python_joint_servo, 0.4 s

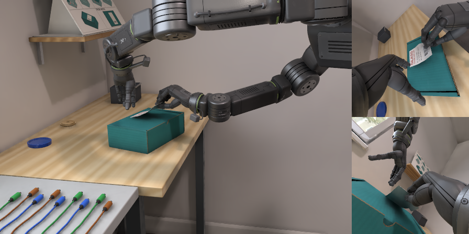R joints 36 -1 -71 66 109 55 -75, 604 114 902, 85 14 -50, 50 8 86, 0, tips 13 34 103, 17 42 105, 3 43 103, -10 38 101, -23 41 92. L joints 85 33 -105 57 113 -50 -38, 642 208 912, -10 14 -98, -58 79 17, 81, tips 13 11 103, 18 -88 105, 3 -90 105, -11 -90 102, -24 -87 86. Torso joints 756. Base. Camera -226 1079 1221, 60 -75 -28, -79 -61 -3
right.servo_j([0.627, -0.020, -1.246, 1.155, 1.906, 0.957, -1.303])
right.gripper.move(0.000)
right.move_thumb(0.013, 0.034, 0.103)
right.move_index(0.017, 0.042, 0.105)
right.move_middle(0.003, 0.043, 0.103)
right.move_ring(-0.010, 0.038, 0.101)
right.move_little(-0.023, 0.041, 0.092)
left.servo_j([1.490, 0.568, -1.837, 0.989, 1.977, -0.876, -0.666])
left.gripper.move(0.081)
left.move_thumb(0.013, 0.011, 0.103)
left.move_index(0.018, -0.088, 0.105)
left.move_middle(0.003, -0.090, 0.105)
left.move_ring(-0.011, -0.090, 0.102)
left.move_little(-0.024, -0.087, 0.086)
torso.move(0.756)
base.move(0.000, 0.000, 0.000)

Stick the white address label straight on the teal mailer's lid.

right.servo_j([0.621, -0.029, -1.263, 1.109, 1.875, 0.963, -1.250])
right.move_thumb(0.014, 0.043, 0.100)
right.move_index(0.017, 0.034, 0.102)
right.move_middle(0.004, 0.039, 0.101)
left.servo_j([1.462, 0.503, -1.837, 0.953, 1.960, -0.850, -0.635])
left.move_thumb(0.013, 0.010, 0.103)
left.move_index(0.018, -0.089, 0.104)
left.move_little(-0.024, -0.088, 0.086)
